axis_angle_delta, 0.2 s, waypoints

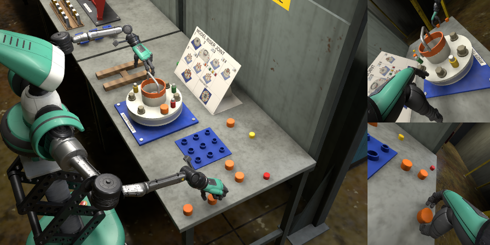R 536 -522 853, 0 -1 -100, 97 -23 0, 51, tips 15 14 124, 23 79 125, 6 80 125, -10 40 66, -21 39 60. L 582 257 977, 1 -3 -100, -33 94 -3, 96, tips 15 12 123, 23 -106 124, 7 -106 125, -10 -40 66, -22 -39 60. Base. Camera -23 -1310 2220, 34 63 -70, 88 -48 -1

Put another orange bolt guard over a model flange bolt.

right position: 0.0 0.0 -0.6; rotation: -0.17 -0.84 -0.52 0.1; gripper: 5.0; thumb: 0.0 0.0 0.0; index: 0.0 0.0 0.0; middle: 0.0 0.1 0.0; ring: 0.0 0.0 0.0; little: 0.0 0.0 0.0
left position: 0.0 0.0 0.0; thumb: 0.1 0.0 0.0; index: 0.0 0.0 0.0; middle: 0.0 0.0 0.0; ring: 0.0 0.0 0.0; little: 0.0 0.0 0.0
base: 0.0 0.0 0.0
